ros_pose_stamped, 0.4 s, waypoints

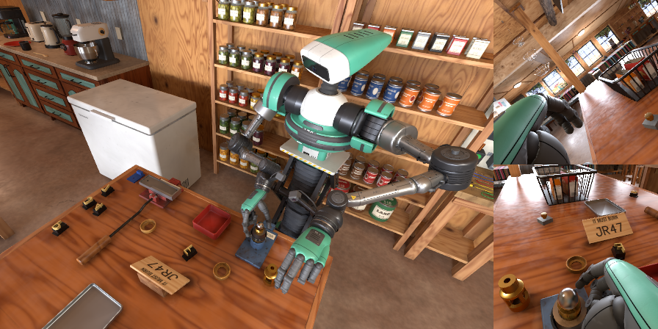R 491 58 91, 25 56 -79, 91 -41 0, 46, tips 16 5 124, 15 89 125, 6 44 74, -10 41 66, -21 39 60. L 656 251 242, 58 3 -81, -81 -4 -58, 46, tips 15 -16 124, 24 -77 125, 6 -77 125, -10 -40 66, -22 -39 59. Base. Camera 944 328 794, -62 -47 -62, -64 77 6
right_pose: {position: {x: 0.4913, y: 0.0580, z: 0.0915}, orientation: {x: -0.794, y: -0.513, z: -0.273, w: 0.178}}
right_gripper: {position: 0.0461}
right_thumb: {thumb_x: 0.0156, thumb_y: 0.0051, thumb_z: 0.1244}
right_index: {index_x: 0.0151, index_y: 0.0888, index_z: 0.1252}
right_middle: {middle_x: 0.0063, middle_y: 0.0435, middle_z: 0.0745}
right_ring: {ring_x: -0.0097, ring_y: 0.0405, ring_z: 0.0659}
right_little: {little_x: -0.0214, little_y: 0.0391, little_z: 0.0598}
left_pose: {position: {x: 0.6564, y: 0.2507, z: 0.2417}, orientation: {x: -0.689, y: 0.658, z: -0.209, w: 0.223}}
left_gripper: {position: 0.0460}
left_thumb: {thumb_x: 0.0151, thumb_y: -0.0161, thumb_z: 0.1243}
left_index: {index_x: 0.0239, index_y: -0.0769, index_z: 0.1251}
left_middle: {middle_x: 0.0059, middle_y: -0.0773, middle_z: 0.1248}
left_ring: {ring_x: -0.0098, ring_y: -0.0403, ring_z: 0.0657}
left_little: {little_x: -0.0215, little_y: -0.0394, little_z: 0.0594}
base: {forward: 0.0000, left: 0.0000, turn_left: 0.000}

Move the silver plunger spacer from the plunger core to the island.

right_pose: {position: {x: 0.4914, y: 0.0578, z: 0.0916}, orientation: {x: -0.794, y: -0.513, z: -0.273, w: 0.178}}
right_gripper: {position: 0.0294}
right_thumb: {thumb_x: 0.0155, thumb_y: 0.0166, thumb_z: 0.1244}
right_index: {index_x: 0.0151, index_y: 0.0761, index_z: 0.1253}
right_middle: {middle_x: 0.0064, middle_y: 0.0435, middle_z: 0.0746}
right_little: {little_x: -0.0212, little_y: 0.0392, little_z: 0.0599}
left_pose: {position: {x: 0.6567, y: 0.2505, z: 0.2419}, orientation: {x: -0.689, y: 0.658, z: -0.209, w: 0.223}}
left_gripper: {position: 0.0456}
left_thumb: {thumb_x: 0.0151, thumb_y: -0.0164, thumb_z: 0.1243}
left_index: {index_x: 0.0238, index_y: -0.0768, index_z: 0.1251}
left_ring: {ring_x: -0.0098, ring_y: -0.0403, ring_z: 0.0653}
base: {forward: 0.0000, left: 0.0001, turn_left: 0.000}
